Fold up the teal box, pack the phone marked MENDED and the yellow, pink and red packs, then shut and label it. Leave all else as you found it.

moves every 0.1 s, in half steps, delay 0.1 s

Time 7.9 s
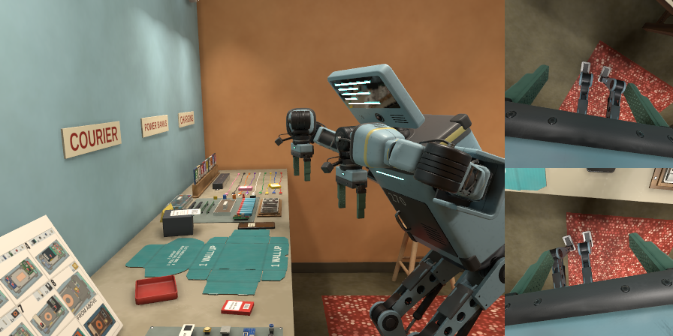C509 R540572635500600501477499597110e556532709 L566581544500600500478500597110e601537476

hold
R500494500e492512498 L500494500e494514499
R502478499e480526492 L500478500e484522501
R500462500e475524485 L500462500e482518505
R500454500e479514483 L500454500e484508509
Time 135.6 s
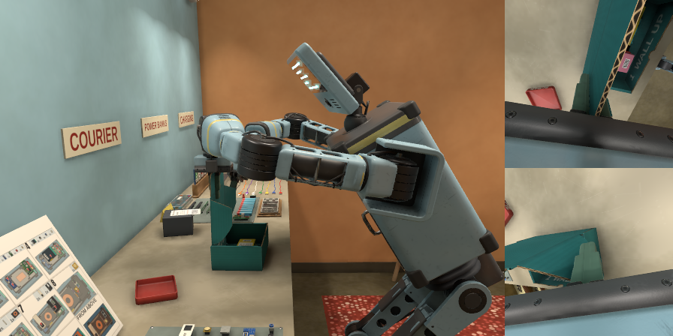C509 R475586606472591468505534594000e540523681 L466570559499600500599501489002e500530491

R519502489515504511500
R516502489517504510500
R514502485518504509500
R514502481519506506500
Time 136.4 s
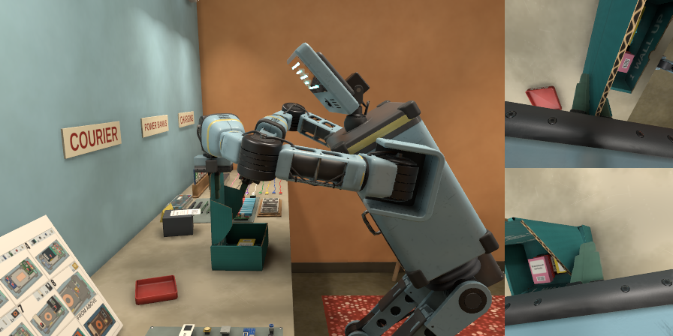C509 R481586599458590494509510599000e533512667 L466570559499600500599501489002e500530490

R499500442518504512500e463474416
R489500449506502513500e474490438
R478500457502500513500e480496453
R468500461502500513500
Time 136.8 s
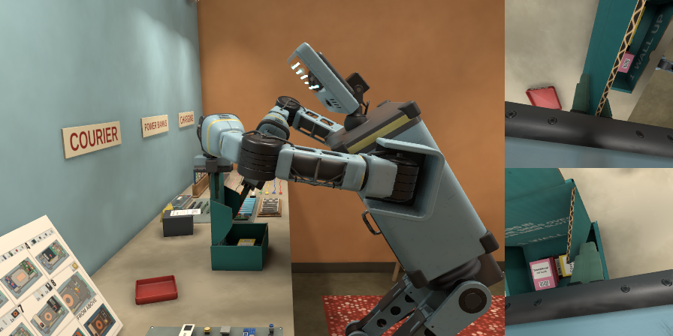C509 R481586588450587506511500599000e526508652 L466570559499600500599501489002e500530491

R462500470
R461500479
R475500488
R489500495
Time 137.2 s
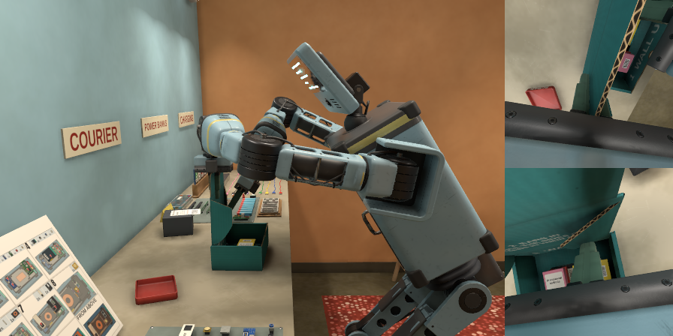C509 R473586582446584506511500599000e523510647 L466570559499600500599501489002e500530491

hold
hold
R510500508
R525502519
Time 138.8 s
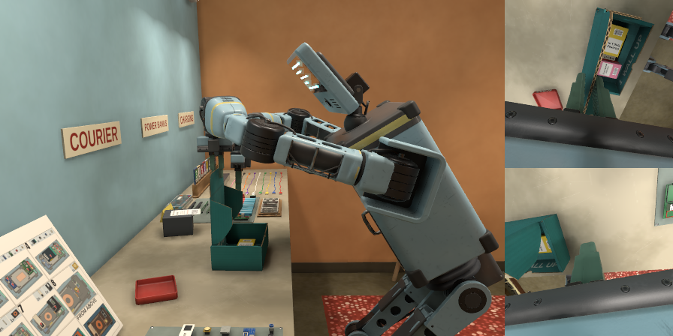C509 R476580625499599484502516599000e538521678 L467556573500600500599500489012e503521507

R431500499502488503500
R456500499502490503500
R478498500
hold
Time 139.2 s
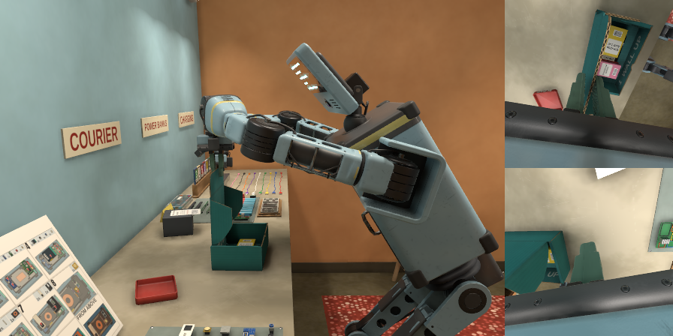C509 R463580625499599484493516599000e531522672 L467556573500600500599500489012e503521507

L500500500
hold
L500500500500500500495
hold
L500500500500500500495
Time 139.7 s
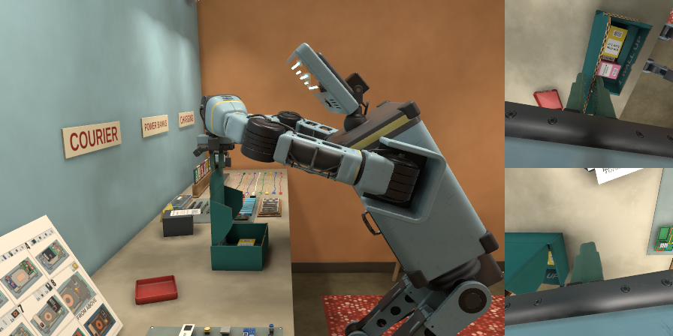C509 R463580625498599485493515599000e531522672 L467555573500600500599500489005e503521507

L500500500500500500497
L500500500501498502500
L504502499501498516500
L509504499503500529500
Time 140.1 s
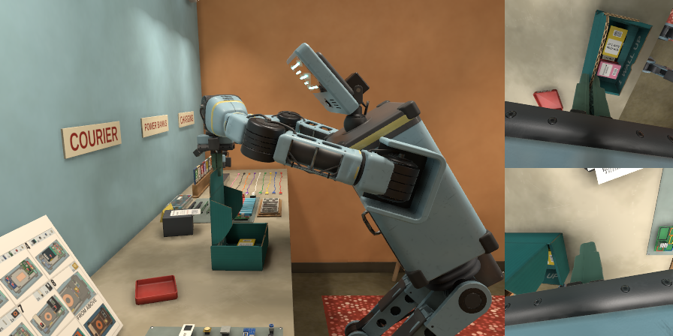C509 R463580625498599485493515599000e531522672 L467555573498600500599502490002e502521505

L513508498505500535500
R497500499500500500510 L513510498503500537500
R495500496500498500509 L512512499503500537500e504488461
R492500488502496499528 L509512499503500537500e504488468
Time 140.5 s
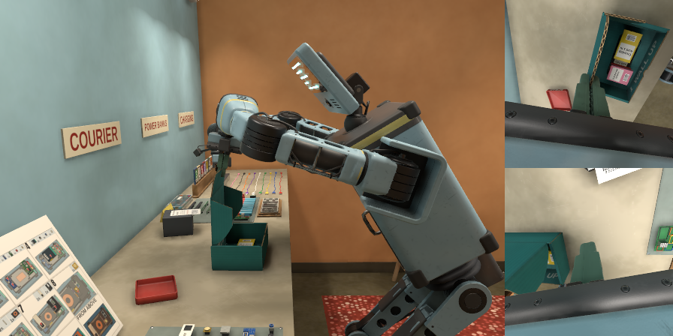C509 R463580625498599484493515599009e531522671 L471556573472596503595528490002e503518496

R488498479504494499500 L509514499503500539500e505490475
R482496471507492500540 L509516499503500539500e505490479
R478494464507488500538 L509516499503500537500
R476494458507486500540 L507516500502500535500
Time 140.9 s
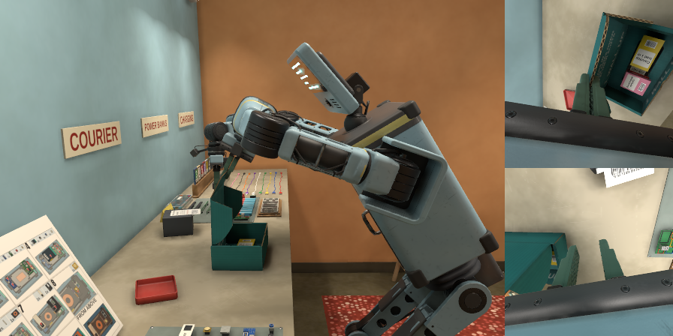C509 R460579620499599488488512599045e526521664 L473557572446584506584554491002e504516492

R476496455508486502538 L506518498502500535500
R477494453508488502540 L506518498503500537500
R480496443507488500500e474496438 L506518498502500535500
R484498431507488500515e477492431 L504518499502500535500
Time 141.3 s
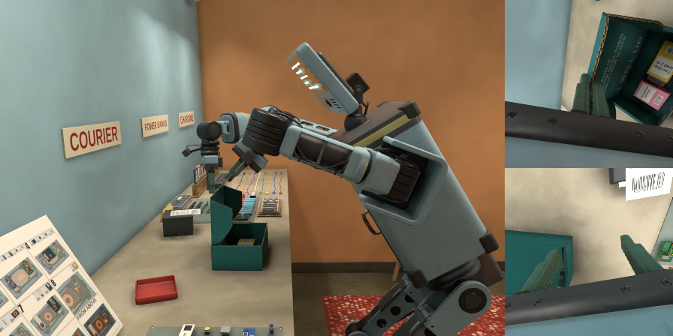C509 R455578611500600493478506597103e521521652 L475559572425565508565576493002e504515492

R491500421508488502500 L504520499502500535500
R499500418508488502500 L504520499502500535500
R508504431504492499500 L502520499502500535500
R513502452503494501500 L502520499502500535500e497508534
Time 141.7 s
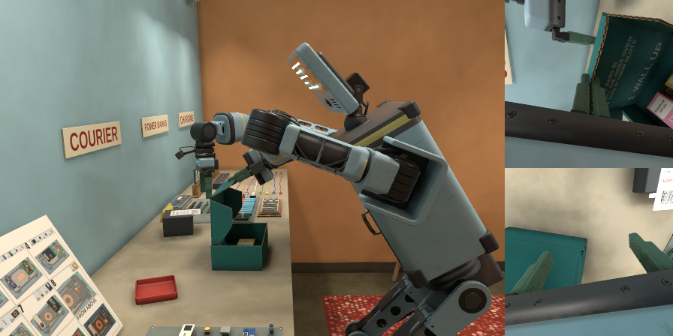C509 R454578594500600499469501595110e517521639 L477561572410542510541591495002e504517497

R515502475 L502520499503498532500
R512500489 L500520500502500530500
L500514500501500519500
hold
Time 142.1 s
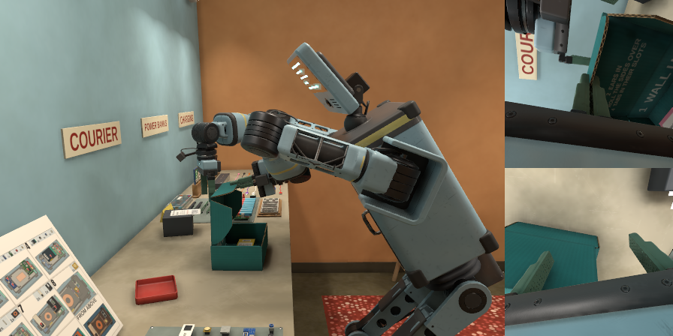C509 R457578589500600500468500595110e517520638 L478564572402517511517599498002e503519504

hold
hold
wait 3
R499502503
hold
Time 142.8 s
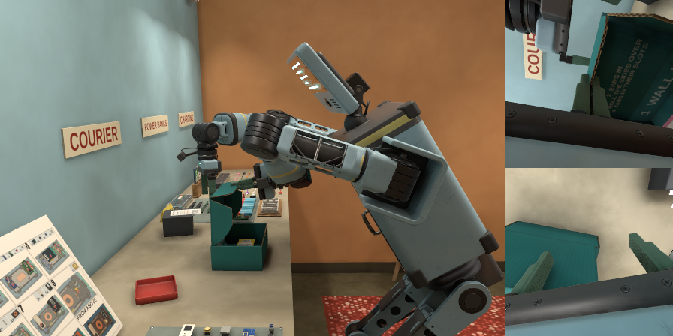C509 R457578589500600500468500595110e517520638 L478564572402516511516599498002e503519504

hold
hold
R504500499 L500520500498498490518
R509500499 L503532501497498482530
R510500498 L503540501497500475500
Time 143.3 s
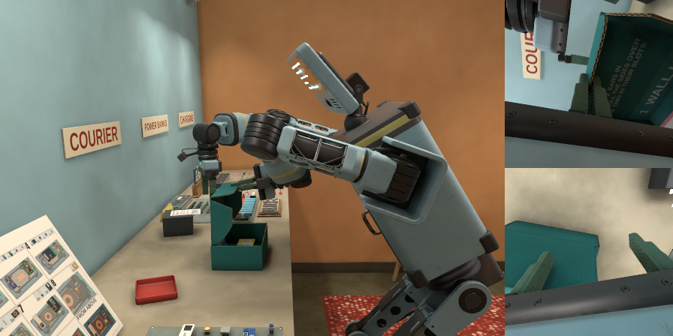C509 R458578589500600500468500595110e517520639 L478567572403521511521598497020e502520503

R510500498 L502534499497500475515
R507500500 L502530499497500471500e499504484
L497526499496500469500
L494520499496500469500
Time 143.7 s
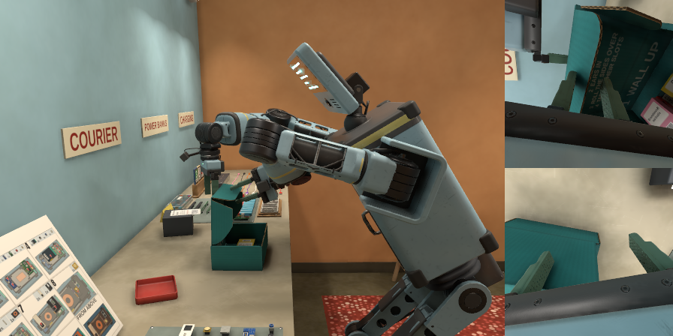C509 R460578589499600500468500595110e518519640 L479572572409539511539592495036e502521500

L493518500497498471500
L491516501497498471500
L490512500497500471497
L487508502497500471500
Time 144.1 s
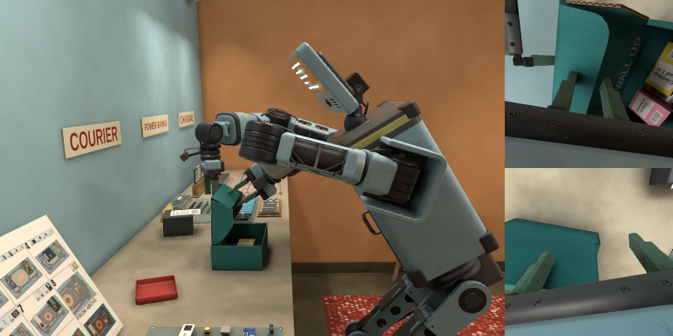C509 R460578589500600500468500595110e518519640 L478575572419557509557582494033e502522495

L484506501496500469492
L484500501497500471500
L486498500498500472489
L483496500498498480500
